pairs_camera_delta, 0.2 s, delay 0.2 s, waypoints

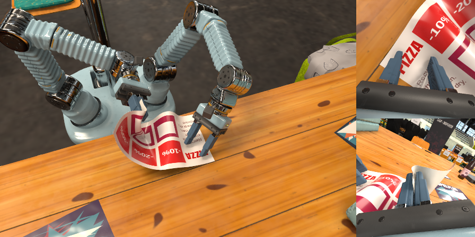R -103 -10 808, 35 73 -59, -76 -15 -64, 6. L 54 82 859, -44 84 32, -71 -55 44, 50. Camera 1490, 0 -63 -78

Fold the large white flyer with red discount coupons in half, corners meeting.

R: position x=+66 y=-4 z=+35 rotation rx=-9.4 ry=-25.6 rz=+18.9 grip=-6 | L: position x=+32 y=-28 z=-10 rotation rx=-2.9 ry=-0.4 rz=+4.6
